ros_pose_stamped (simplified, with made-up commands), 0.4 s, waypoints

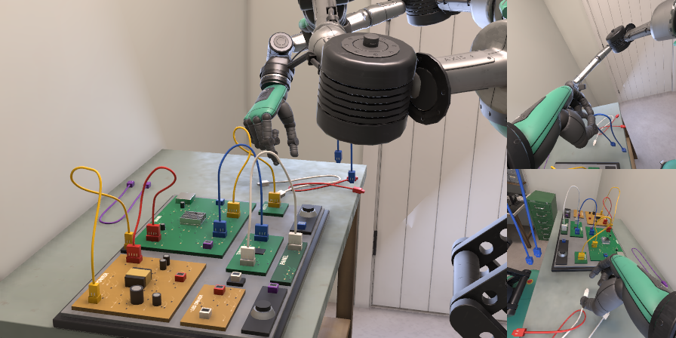R 473 -155 85, -37 16 -91, 41 91 0, 27, tips 15 18 124, 16 76 126, 6 44 74, -10 42 64, -22 40 58. L 356 -67 281, -15 -40 -90, -32 88 -34, 0, tips 17 -40 107, 19 -52 108, 7 -44 65, -10 -42 59, -22 -40 53. Base. Camera 185 1162 514, 24 -91 -32, -97 -26 0
right_pose: {position: {x: 0.4730, y: -0.1546, z: 0.0852}, orientation: {x: -0.204, y: -0.957, z: -0.041, w: 0.204}}
right_gripper: {position: 0.0272}
right_thumb: {thumb_x: 0.0145, thumb_y: 0.0176, thumb_z: 0.1242}
right_index: {index_x: 0.0157, index_y: 0.0758, index_z: 0.1260}
right_middle: {middle_x: 0.0064, middle_y: 0.0438, middle_z: 0.0743}
right_ring: {ring_x: -0.0102, ring_y: 0.0417, ring_z: 0.0635}
right_little: {little_x: -0.0220, little_y: 0.0400, little_z: 0.0575}
left_pose: {position: {x: 0.3563, y: -0.0672, z: 0.2810}, orientation: {x: 0.143, y: -0.965, z: 0.194, w: 0.104}}
left_gripper: {position: 0.0000}
left_thumb: {thumb_x: 0.0173, thumb_y: -0.0396, thumb_z: 0.1068}
left_index: {index_x: 0.0191, index_y: -0.0521, index_z: 0.1076}
left_middle: {middle_x: 0.0065, middle_y: -0.0443, middle_z: 0.0654}
left_ring: {ring_x: -0.0100, ring_y: -0.0423, ring_z: 0.0586}
left_little: {little_x: -0.0218, little_y: -0.0404, little_z: 0.0532}
base: {forward: 0.0000, left: 0.0000, turn_left: 0.000}

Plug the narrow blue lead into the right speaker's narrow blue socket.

right_pose: {position: {x: 0.4418, y: -0.0811, z: 0.0983}, orientation: {x: -0.429, y: -0.882, z: -0.085, w: 0.177}}
right_gripper: {position: 0.0287}
right_thumb: {thumb_x: 0.0148, thumb_y: 0.0175, thumb_z: 0.1247}
right_index: {index_x: 0.0146, index_y: 0.0751, index_z: 0.1255}
right_middle: {middle_x: 0.0064, middle_y: 0.0439, middle_z: 0.0746}
right_ring: {ring_x: -0.0102, ring_y: 0.0407, ring_z: 0.0651}
right_little: {little_x: -0.0215, little_y: 0.0390, little_z: 0.0594}
left_pose: {position: {x: 0.3865, y: -0.0116, z: 0.2887}, orientation: {x: 0.222, y: -0.944, z: 0.231, w: 0.075}}
left_thumb: {thumb_x: 0.0180, thumb_y: -0.0438, thumb_z: 0.1041}
left_index: {index_x: 0.0201, index_y: -0.0490, index_z: 0.1059}
left_middle: {middle_x: 0.0065, middle_y: -0.0444, middle_z: 0.0656}
left_ring: {ring_x: -0.0101, ring_y: -0.0424, ring_z: 0.0586}
left_little: {little_x: -0.0215, little_y: -0.0404, little_z: 0.0532}
base: {forward: -0.0001, left: 0.0000, turn_left: 0.000}
